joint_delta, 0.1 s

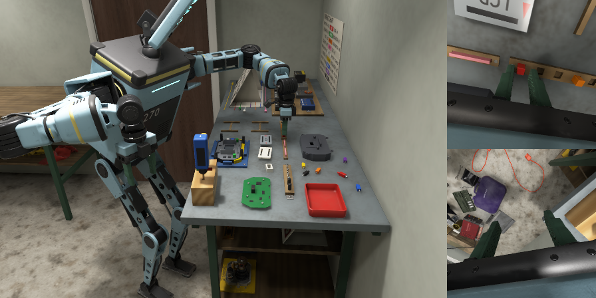R joints 126 84 -90 131 -83 97 -123, 352 -376 144, 1 0 -100, 17 99 0, 70. L joints 124 54 -111 94 -85 75 -118, 526 344 35, -1 -1 -100, -40 92 0, 24. Torso joints 417. Base. Camera 1018 -986 650, -47 76 -44, 86 51 -4

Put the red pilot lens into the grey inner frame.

L491499498498494489500500 B500500500
